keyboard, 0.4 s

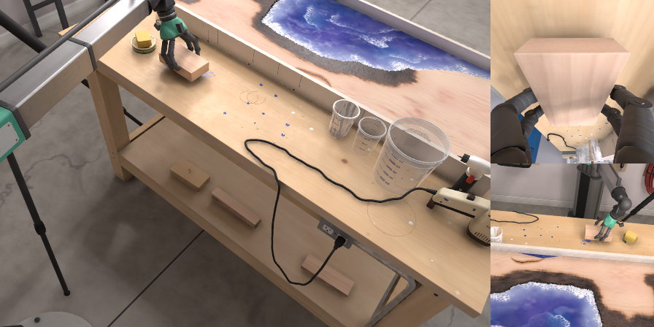R -140 902 1155, 33 91 -26, 62 0 79, 83, tips 19 -49 147, 18 50 147, -18 49 147, -18 -50 147. Camera 1870, 7 79 61, 100 -9 0

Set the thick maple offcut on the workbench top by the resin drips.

> f22 x15
